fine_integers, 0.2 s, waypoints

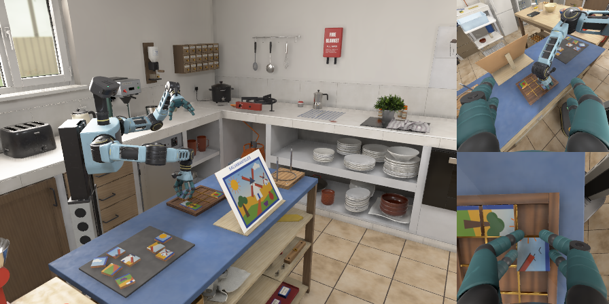R 436 -146 43, -15 -19 -97, -66 75 -4, 21, tips 19 -20 130, 19 17 129, -19 34 131, -19 -33 131. L 465 86 436, 15 -80 -57, -99 -9 -13, 112, tips 19 66 131, 19 -66 131, -19 -66 131, -19 66 131. Base. Camera 389 -1820 848, 17 93 -32, 98 -18 -2
43606,-14633,4264,10316,-27402,1839,2116,1857,-2035,12980,1857,1701,12914,-1857,3432,13091,-1857,-3294,13115,46467,8579,43610,17149,-16756,10226,11170,1858,6612,13103,1857,-6616,13100,-1857,-6616,13100,-1857,6616,13100,0,0,0

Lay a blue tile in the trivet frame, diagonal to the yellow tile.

43479,-14694,4313,10319,-27366,1837,6504,1857,-4124,13109,1857,4108,13124,-1857,4193,13093,-1857,-4203,13115,46413,8536,43634,17145,-16773,10235,11170,1858,6612,13103,1857,-6616,13100,-1857,-6616,13100,-1857,6616,13100,5,-11,4
